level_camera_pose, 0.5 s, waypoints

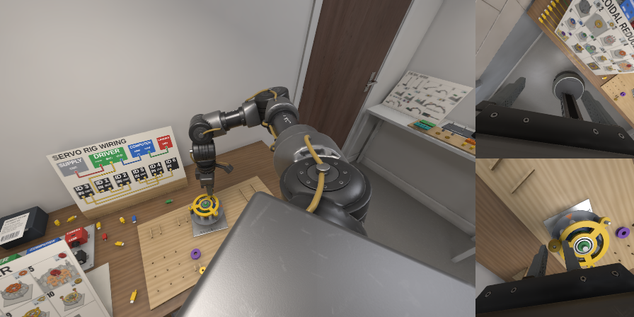R -113 618 499, 0 100 0, 6 0 -100, 29. L -588 311 -159, 0 100 0, 50 0 87, 110. Base. Head -60 42. Camera 755, 0 67 74, 100 0 0
R472655375500600500506500400029 L353578210500600500550500587110 B500500500 E500500

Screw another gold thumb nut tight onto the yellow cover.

R472650357500600500565500424033 L353577210
